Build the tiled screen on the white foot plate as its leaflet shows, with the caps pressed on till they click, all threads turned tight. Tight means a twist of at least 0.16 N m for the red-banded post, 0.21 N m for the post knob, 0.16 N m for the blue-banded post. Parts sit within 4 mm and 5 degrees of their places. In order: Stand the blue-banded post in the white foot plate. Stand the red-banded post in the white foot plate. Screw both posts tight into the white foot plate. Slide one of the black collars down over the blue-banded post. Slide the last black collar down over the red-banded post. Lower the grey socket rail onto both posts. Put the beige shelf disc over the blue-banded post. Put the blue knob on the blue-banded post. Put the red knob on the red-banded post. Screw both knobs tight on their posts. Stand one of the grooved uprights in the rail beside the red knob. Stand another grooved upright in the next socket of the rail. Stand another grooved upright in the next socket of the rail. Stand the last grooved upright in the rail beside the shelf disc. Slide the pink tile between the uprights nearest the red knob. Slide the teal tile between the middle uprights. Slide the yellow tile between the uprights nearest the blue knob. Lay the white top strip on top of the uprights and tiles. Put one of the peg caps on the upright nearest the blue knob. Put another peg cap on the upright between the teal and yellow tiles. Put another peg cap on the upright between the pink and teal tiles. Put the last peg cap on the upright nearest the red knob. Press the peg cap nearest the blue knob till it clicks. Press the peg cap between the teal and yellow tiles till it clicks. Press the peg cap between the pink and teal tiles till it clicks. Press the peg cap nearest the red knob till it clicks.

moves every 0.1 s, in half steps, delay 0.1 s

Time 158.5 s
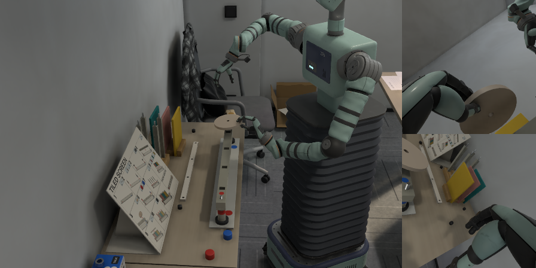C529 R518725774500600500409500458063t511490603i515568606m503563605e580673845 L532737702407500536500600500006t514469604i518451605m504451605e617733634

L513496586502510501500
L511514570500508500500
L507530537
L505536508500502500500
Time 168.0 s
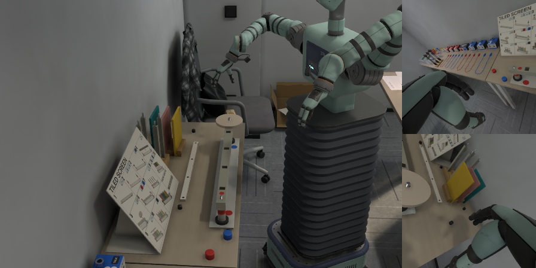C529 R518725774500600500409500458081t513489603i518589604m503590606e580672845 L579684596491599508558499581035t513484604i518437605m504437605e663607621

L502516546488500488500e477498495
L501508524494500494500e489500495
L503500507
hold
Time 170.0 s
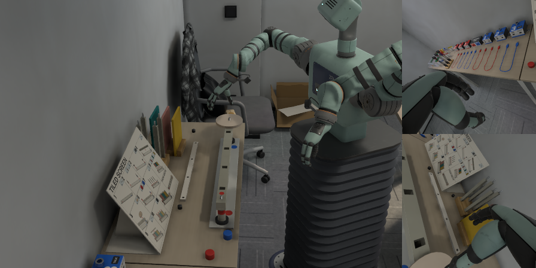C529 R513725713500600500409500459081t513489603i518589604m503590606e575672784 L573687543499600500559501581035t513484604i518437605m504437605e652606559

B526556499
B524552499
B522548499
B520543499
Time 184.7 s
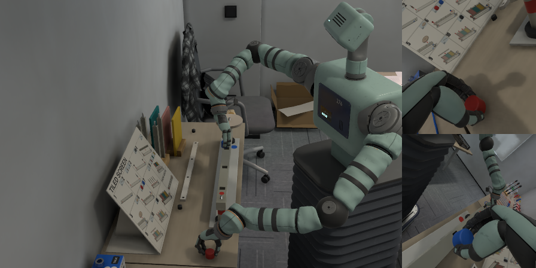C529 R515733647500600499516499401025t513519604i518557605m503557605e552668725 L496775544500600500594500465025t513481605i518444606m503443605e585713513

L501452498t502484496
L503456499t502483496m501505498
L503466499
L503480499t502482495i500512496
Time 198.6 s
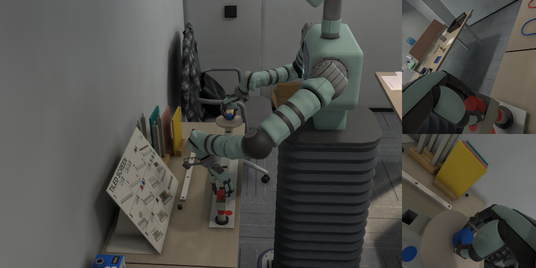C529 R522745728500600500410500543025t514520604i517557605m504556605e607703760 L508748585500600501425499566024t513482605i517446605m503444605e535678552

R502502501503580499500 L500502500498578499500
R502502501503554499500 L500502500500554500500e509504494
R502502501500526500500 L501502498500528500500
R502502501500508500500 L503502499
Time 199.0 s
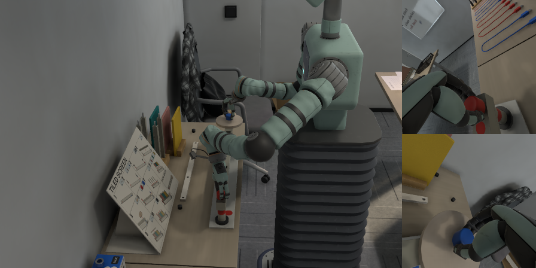C529 R522745728500600500443500582025t513519604i517557605m504556605e604718735 L507748585500600501467499594024t513482605i517446605m503444605e537679551

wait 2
Rt500514497i500492498m500496499 Lt501486497i500510497m500502500
Rt500503500i500498500m500499500 Lt500497500i500502500m500501500
Rt500499500i500501500m500501500 Lt500501500i500499500m500499500
Rt500499500i500501500m500502500 Lt500501500i500499500m500498500
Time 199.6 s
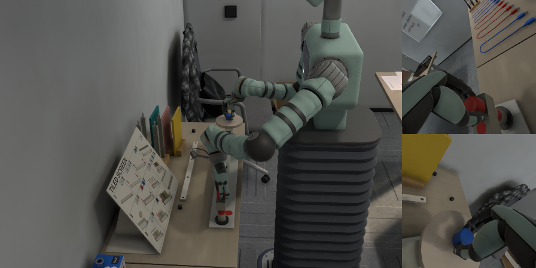C529 R522745728500600500444500583026t513518605i518558605m504556605e604719733 L507748585500600501468499595026t512483605i518445605m503444605e537679551

Rt500499500i500502500m500502500 Lt500501500i500498500m500497500
Rt500498500i500503500m500503500 Lt500502500i500497500m500497500
Rt500494500i500507500m500508500 Lt500506500i500491500m500493500
Rt500493499i500507500m500508500 Lt500506499i500490500m500492500
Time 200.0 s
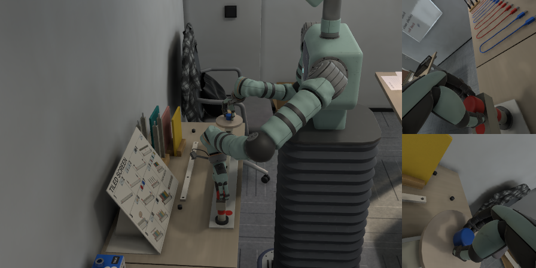C529 R522745728500600500444500583030t513516605i518560605m504559605e604719733 L507748585500600500468500595030t512485605i518443605m503441605e537680551

Rt500496500 Lt500503499
hold
hold
Lt500499500
R502498501500494500500 L502498501500494500500
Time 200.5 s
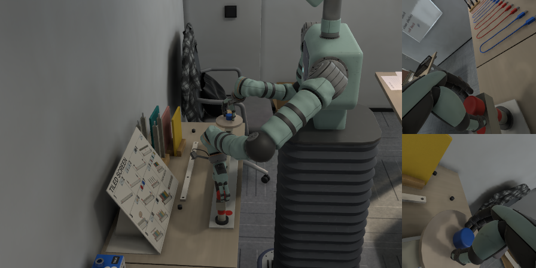C529 R522745728500600500445500583043t513511605i518567605m504567605e604719733 L507748585500600500468500595043t512489604i518433605m503433605e537679551

R502498501500474500500 L503498499500474500500
R502498501500450500500 L503496499500448500500
R502496501500422500500e517434621 L504496500500422500500
R503496499500404500500 L506496501500406500500
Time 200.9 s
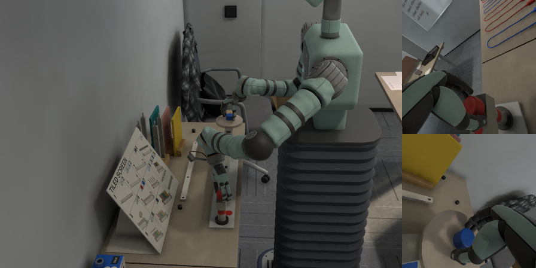C529 R522745728500600501429500570043t513511605i518567605m504567605e606715742 L507748585500600501449499586043t512489604i518433605m503433605e536678552

R503498499498396499500 L504496500500398500500
R503496499498396499500 L504496500500398500500
R504494498497396501500 L504498500501398498500
R505496496496396500500 L504498498501398498500
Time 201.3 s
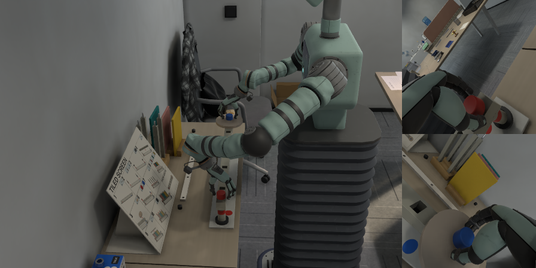C529 R522745728501600502400501502043t513511605i518567605m504567605e606694768 L508748585500600500404500527043t512488604i518433605m503433605e535675550

R503494499498400499500 L503498499500402500500
R501494503498406499500 L504498500502406501500
R499494506498406499500 L504498500502406501500
R498492503497402501500 L503496499502404501500
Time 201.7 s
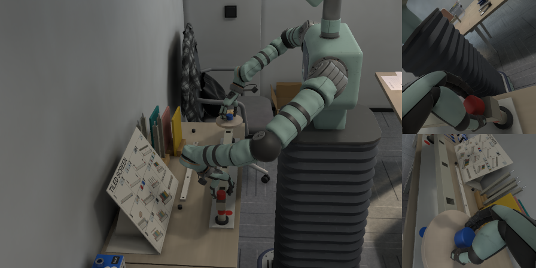C529 R523745727501600502421502438043t513511605i518567605m504567605e595672779 L508748585500600499408500460043t512488604i518433605m503433605e542675542

R501492498497398501500 L503496502502402501500
R503494495497396501500 L503498502500400500500
R502496497498396499500 L502498501500398500500
R501496498499396497500 L502498501501398503500
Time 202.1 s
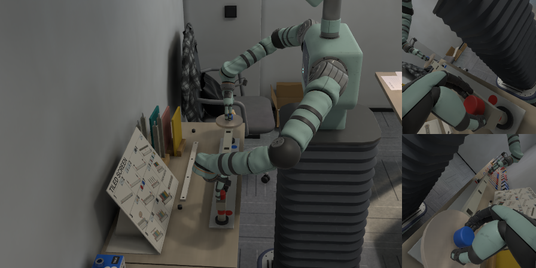C529 R523745728499600501494501400043t513511605i518567605m504567605e584673776 L508748586501600499470500405043t512488604i518433605m503433605e554674531

R501496498501402498500 L503498499501406503500
R501496498500412500500 L503498499499414502500
R501496498500416500500 L502498504501420503500e527490484
R502496501503416499500 L505496508503422502500e554544493
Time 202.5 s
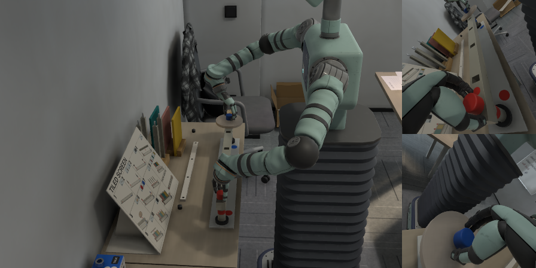C529 R523745728500600500562500422043t513511605i518567605m504567605e569676768 L508748586501600499542498409043t512488604i518433605m503433605e563668524

R502496501503414499500 L504496505502418501500e574584506
R503496499502408501500 L499496497499408502500
R503496499502402501500 L498496496499402502500
R500498500501416498500 L498496496499414502500
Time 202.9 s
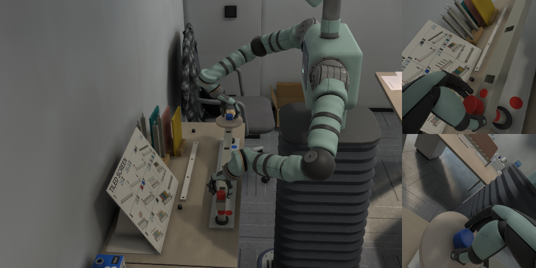C529 R523744728500600500597500477043t513511605i518567605m504567605e559675761 L508748587501600500588499452043t512488604i518433605m503433605e577682524

R500498500501438498500 L499496497499436502500
R500496500502466501500 L503496499497464501500
hold
R502498501500498500500 L503498499
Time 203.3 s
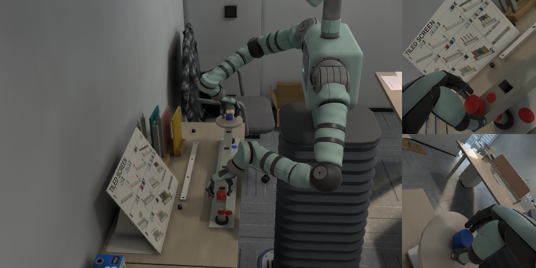C529 R523744728500600500597500525043t513511605i518567605m504567605e556675758 L507748586500600501600500499043t512488604i518433605m503433605e583696533

hold
hold
Rt500504500i500498500m500498500 Lt500498500i500502500m500502500
Rt500507500i500495500m500495500 Lt500495500i500505500m500505500
hold
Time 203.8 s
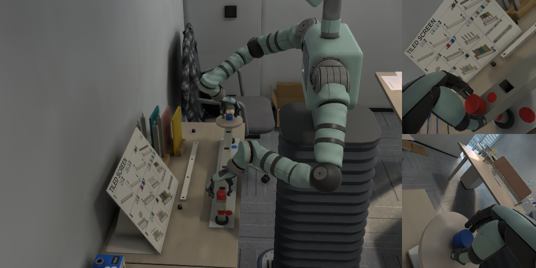C529 R522744728500600500597500526043t513511605i518567605m504567605e556675758 L507748586500600500600500499043t512488604i518433605m503433605e584697533

Rt499505500i500495500m499495500 Lt500495500i500505500m500505500
Rt499505500i500495500m499495500 Lt500496500i500505500m500505500
Ri500495500m500495500 Lt500496500i500505500m500505500
Rt500499500i500495500m500495500 Lt500501500i500505500m500505500
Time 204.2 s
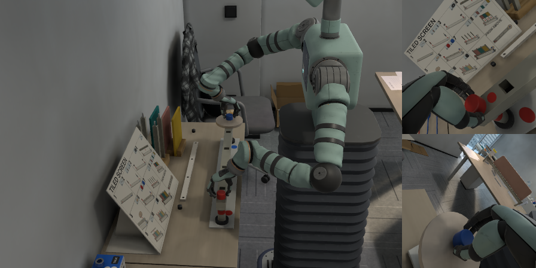C529 R522744728500600500597500526030t513518605i518560605m503560605e556675758 L507748586500600500600500499031t512483604i518440605m503440605e584697533

Ri500495500m501500500 Li501500500m500505500
Rt500508498i500497499m500498499 Li500499500m500505500
R501498498t501518496i500493498m500496498 Lt501497500i500503500m500501500
Rt501519495i500493497m500495498 Lt501489498i499509498m500502498
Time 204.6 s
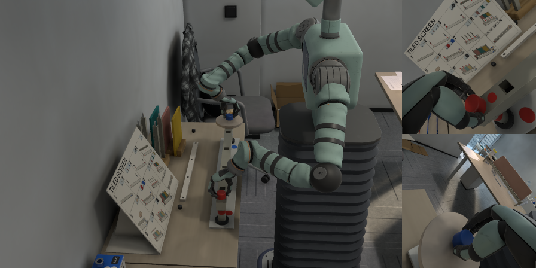C529 R523744728500600500597500526026t513518605i518557605m504558605e556675758 L507748586500600500600500499029t512484604i518441606m503444606e584697533

Rt501516496 Lt501488498m500503498
R503496499500502500500i499492498 L504498500500502500500t501487497i500509497m500504498
R504496500500520500500t501514496 L503498502500520500500t501486497
R504496500500544500500 L502498501500542500500
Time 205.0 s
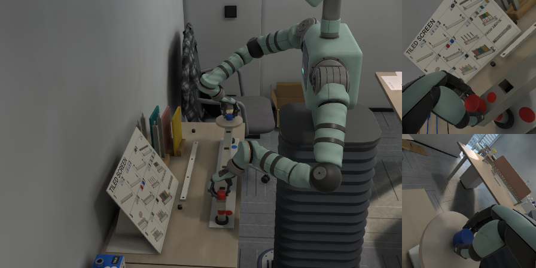C529 R522744728500600500597500523025t513520604i518557605m503558605e555675757 L507748586500600500600500496025t513481604i518443605m503444605e584697533

R503496499500570500500 L503498502500570500500i499509498
R503498499500590500500 L505498503501592498500t501486497i499510498
R503496499499592502500 L506498501503594499500t502484496i499511497m501505498
R503496499499586502500t500514497 L504498500503588499500t502486497i499510497m501505499
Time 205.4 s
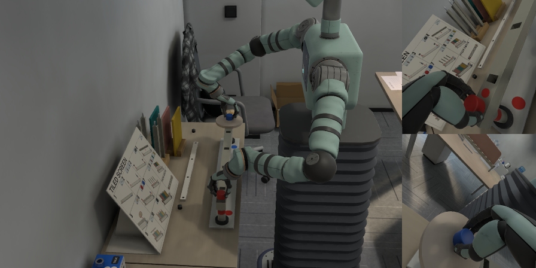C529 R523745728500600501594500466025t513520604i518557605m503558605e559675761 L508748586501600499582499442025t512481604i518443605m503444605e576681524

R503498499500582500500 L502498497500582500500t503485497i499511497
R503496499500582500500 L502498497500580500500t503486497i499510497
R501496498499584502500t500515496i500491497m500494498 L504498498500584500500t501485496i499512496m501506498
R501498498499590502500t501517495i500489497m500493498 L503498499503592499500t500484496i499514496m501507498
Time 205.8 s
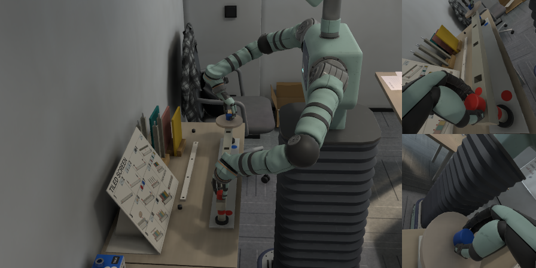C529 R523744728501600500554500416025t513521604i518557605m503559605e569675768 L508748586500600499532499405024t514480604i518442605m503444605e563668523

R501498498500596500500t502519495i499488497m500492498 L503498499503600499500t500483495i500515495
R500498500500602500500t502519494i499487496 L503498499500606500500
R500498500501602503500 L503498499500604500500t500483495
R499498502501598503500 L503498499500600500500
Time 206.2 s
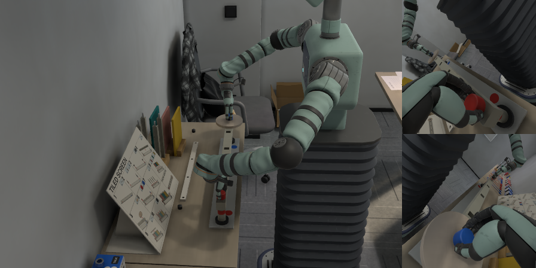C529 R523745728501600501482501402024t513521604i518557605m503558605e584673776 L508748586500600501457500410024t513480604i519443605m503444605e554674531

R499498502502596501500 L501498498497596501500t501486496i499512496e441500553
R501498498500592500500e549514504 L501498498497594501500t501489498i499509498m500505498
R502498497499590502500e571572485 L501498498498594499500t501488497i499510498m500506498
R500498500501596503500 L501498498497596501500t501485496i499511497
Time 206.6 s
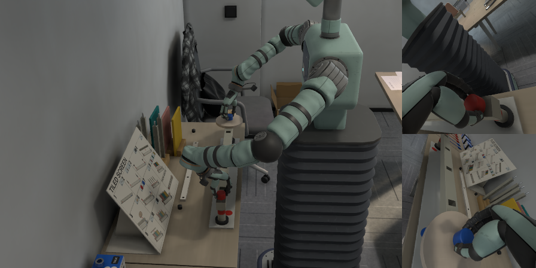C529 R523745727502600500421501439024t513521604i519557605m503558605e595671779 L508748586500600501407500463025t512480604i519443605m503444605e541675543

R499498502502602501500 L502498497499598502500t501483495i499513496m501507497
R499498502502604501500e537612429 L499498497499600502500t501482495i499514496
R499498502503604502500 L499498497497602501500t501485496i499511497m501506498e482496526
R499498502502604501500 L501498498497602501500t502487497i499510497m500505498
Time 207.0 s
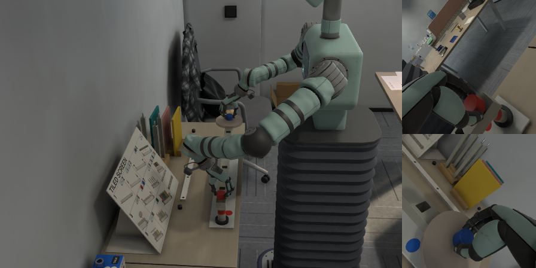C529 R522745727501600499401501512024t514521604i519557605m503557605e607693769 L508748585500600501407499538024t511480604i519444605m504444605e535675551

R499498502502604501500 L500498500500602500500t503485496m500506498
R501498503503592499500 L500496500500590500500t503482496i499511497
R502498501503570499500t499521494m501495498 L500496500500568500500t503481495i499512496m501507498
R503498499503542499500 L500498500500542500500
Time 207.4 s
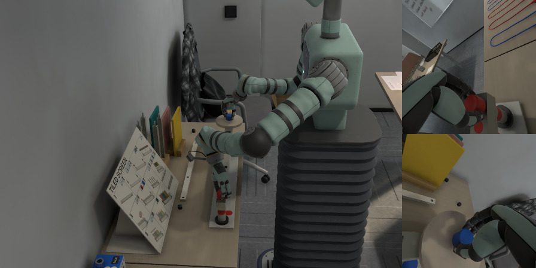C529 R522745728500600499434500575024t514520604i519556605m503556605e606715742 L507748585500600500456500590024t512481604i518444605m503444605e534676552

R503498502501518498500 L502496501499518502500
R503498502 L502496501
hold
hold
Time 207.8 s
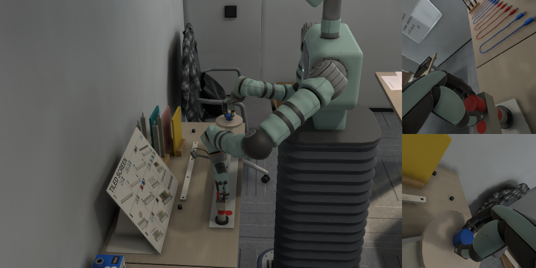C529 R522745728500600500445500584024t512520604i519556605m504557605e604719732 L507748585500600500469500595024t512481604i518444605m504444605e536677551

Rt501511498i499494499m500497499 Lt501490498i499506499m500503499
Rt499500500i500499500m500499500 Lt499500500i500501500m500501500
Rt500499500i500501500m500501500 Lt500501500i500499500m500499500
Rt500499500i500501500m500502500 Lt500501500i500499500m500498500
Rt500499500i500502500m500503500 Lt501502500i500498500m500498500
Rt499498500i500503500m500503500 Lt501502500i500497500m500497500
Rt500492500i499509500m500508500 Lt501507500i500492500m500490500
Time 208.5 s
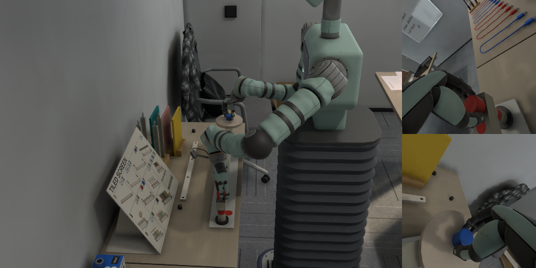C529 R522745728500600500445500584030t513517605i519559605m503560605e604719732 L507748585500600500469500595030t512484604i518441605m503442605e536677551

Lt500505500m500491500
Rt500496500i499505500 Lt500503500i499494500m500494500
hold
hold
hold
